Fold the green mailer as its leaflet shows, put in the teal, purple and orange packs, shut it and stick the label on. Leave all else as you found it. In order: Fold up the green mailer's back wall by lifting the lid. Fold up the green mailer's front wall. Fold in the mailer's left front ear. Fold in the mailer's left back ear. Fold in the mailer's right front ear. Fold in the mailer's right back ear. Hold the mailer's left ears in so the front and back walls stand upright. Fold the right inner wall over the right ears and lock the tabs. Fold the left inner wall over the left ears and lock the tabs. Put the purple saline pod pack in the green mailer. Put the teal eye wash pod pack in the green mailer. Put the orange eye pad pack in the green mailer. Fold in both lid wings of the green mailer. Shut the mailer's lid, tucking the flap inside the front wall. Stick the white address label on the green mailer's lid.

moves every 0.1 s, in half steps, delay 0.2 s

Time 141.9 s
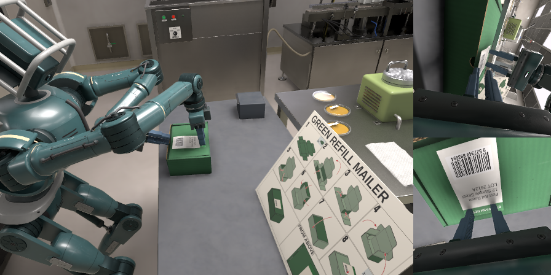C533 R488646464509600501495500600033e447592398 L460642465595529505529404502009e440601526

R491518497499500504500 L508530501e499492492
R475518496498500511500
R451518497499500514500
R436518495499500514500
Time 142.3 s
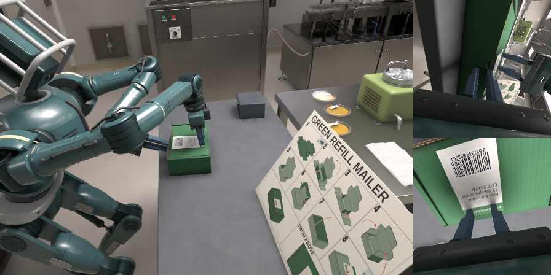C533 R488646464509600501496500600034e447593398 L459648465593536505536407501015e440600523

R430518496498500513500
R428518497499498514500
R426516495499498514500
R428516495497498515500
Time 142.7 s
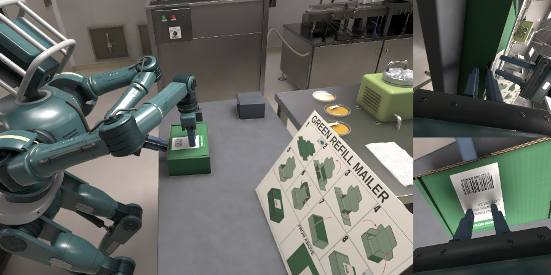C533 R479647464503600501497499600033e446592395 L458649465593536504536407501015e440600523

R451516497
R471512499
R487496498499498506500
R497474494e496484499
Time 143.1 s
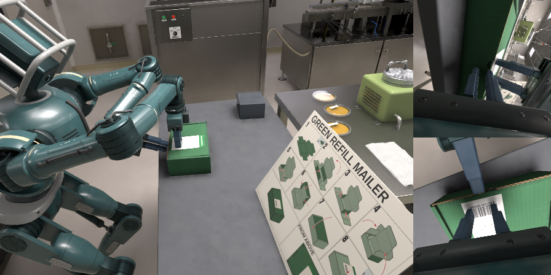C533 R467647463497600500496500600033e446591392 L458649465593537504537407501015e440600523

R509452472502500500500e489474475
R517442450505500495500e485474450 L500496502499500504500
R520446433507500493500e480480435 L488476502499500516500e487460517
R518450430506500491536 L479452506499500529540e473426529
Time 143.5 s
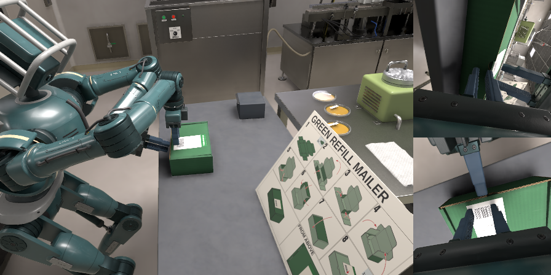C533 R467640460497600501496499600034e444588386 L459649465593538505538407501014e440600524

R511460425506500491500 L480438514500500535540e465428553
R508472419504500491500 L491434520499500537540
R507478415504500491500 L498434525499500539540
R504480422505500493500 L500436524498500535532
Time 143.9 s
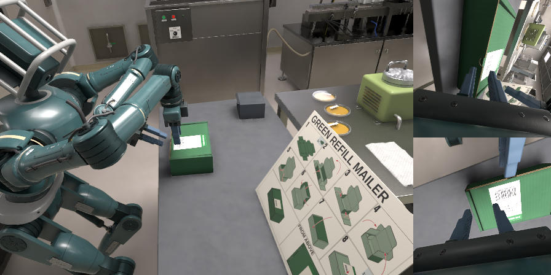C533 R470631446502600506496494600046e440585375 L456641466585553504553415502029e435588531

R501488451503500495500 L499460514498500523500
R501496482
hold
L500502500
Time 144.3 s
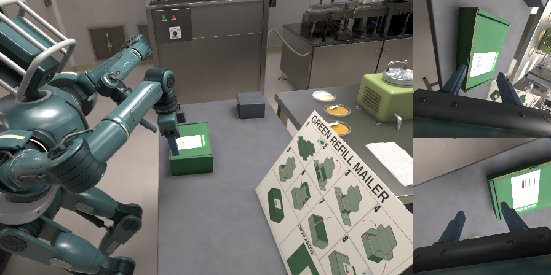C533 R471627431508599509495491600070e434587360 L455628471569572503572431503069e428584543

L500500500
hold
hold
hold
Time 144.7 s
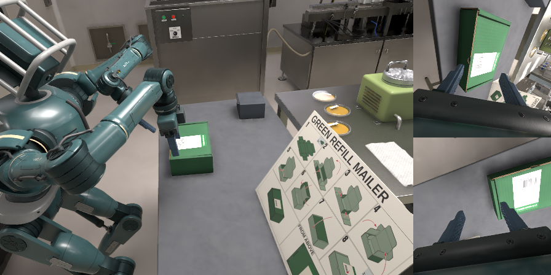C533 R472627431508599509495492600070e434586360 L456628471569572503572431503070e428584543

hold
hold
hold
hold
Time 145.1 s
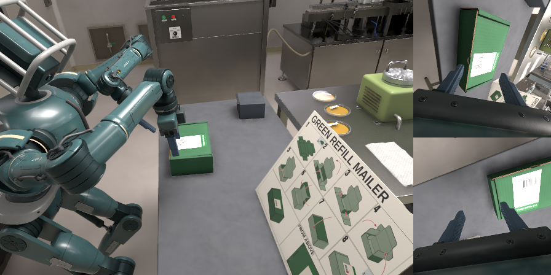C533 R472627431508599509495492600070e434586360 L456628471569572503572430503070e428584543

hold
hold
hold
hold
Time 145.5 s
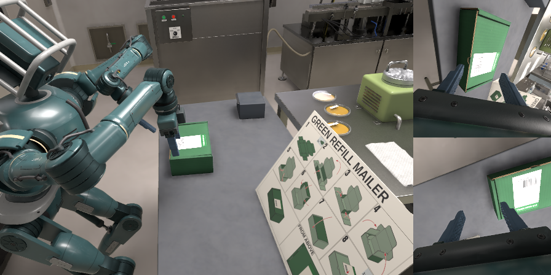C533 R472627431508599509495492600070e434586360 L456628471569572503572430503070e428584543

done
